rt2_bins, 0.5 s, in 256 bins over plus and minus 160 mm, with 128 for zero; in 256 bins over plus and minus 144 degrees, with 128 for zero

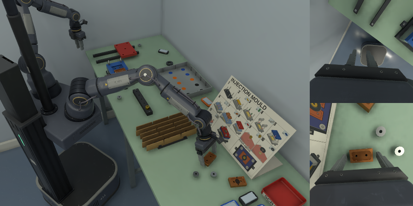R 255 -820 23, -3 -30 -95, -100 10 0, 92. L 442 269 156, 0 -1 -100, 0 -100 1, 30. Base. Camera -502 -1065 1058, 59 44 -67, 60 -80 0

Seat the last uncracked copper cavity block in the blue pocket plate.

0 128 128 128 128 128 128 112 128 128 128 128 128 128 185 128 128 128
